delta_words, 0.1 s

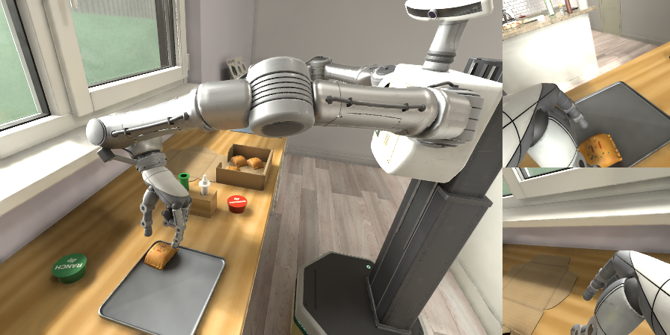R -62 341 1087, 6 71 -70, -98 18 10, 23, tips 14 24 134, 16 78 136, 7 47 80, -11 44 71. L -164 409 409, -14 94 -32, -93 -1 37, 36, tips 13 -14 134, 16 -87 136, 7 -47 80, -11 -44 71. Base. Camera 468, 4 48 88, 100 -7 0

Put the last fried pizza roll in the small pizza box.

R right 1 close 1t500500500i500499500m500500500r500500500 L left 3 down 17 near 5 tipaway 0 open 1t500500500i500500500m500500500r500500500 B500500500
